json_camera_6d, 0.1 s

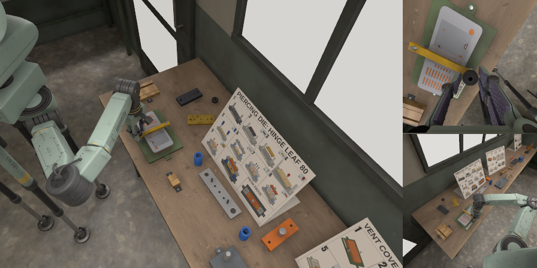R -256 -10 1210, -3 57 82, -53 69 -49, 37. Base. Camera 1892, 3 -57 -82
{"arm": {"position": [-0.256, -0.010, 1.210], "rotation": [0.847, 0.450, -0.285, -0.532, 0.689, -0.493], "gripper": 0.037}, "base": [0.000, 0.000, 0.000]}

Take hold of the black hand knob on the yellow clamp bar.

{"arm": {"position": [-0.256, -0.010, 1.210], "rotation": [0.998, 0.069, -0.011, -0.063, 0.815, -0.575], "gripper": 0.037}, "base": [0.000, 0.000, 0.000]}
